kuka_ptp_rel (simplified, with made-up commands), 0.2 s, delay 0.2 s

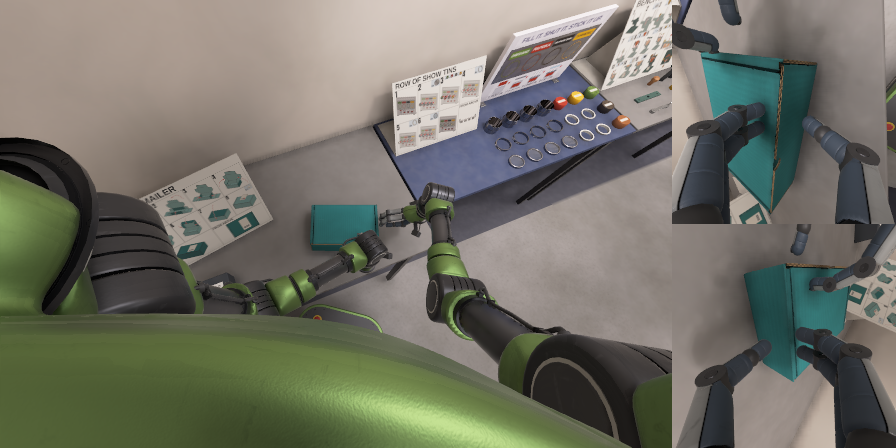R joints -5 16 59 8 -76 -101, 509 -70 94, -18 72 -67, -16 65 74, 27, tips 0 -23 145, 12 21 147, -12 21 147. L joints -44 -3 82 3 -81 57, 406 -4 77, 58 14 -81, -78 -19 -59, 41, tips 0 29 146, 12 -29 147, -12 -29 147. Torso joints 834. Base. Camera 88 13 1015, 37 9 -92, 24 -97 0

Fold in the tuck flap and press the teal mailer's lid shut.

R: PTP_REL {A1 0.04, A2 -0.02, A3 0.10, A4 0.00, A5 -0.10, A6 -0.02}
R: GRIP(26.1)
L: PTP_REL {A1 -0.02, A2 -0.03, A3 0.20, A4 0.01, A5 -0.18, A6 0.02}
L: GRIP(39.5)
L: SET_index({index_x 0.0, index_y 1.0, index_z 0.1})
L: SET_middle({middle_x 0.0, middle_y -0.5, middle_z -1.0})
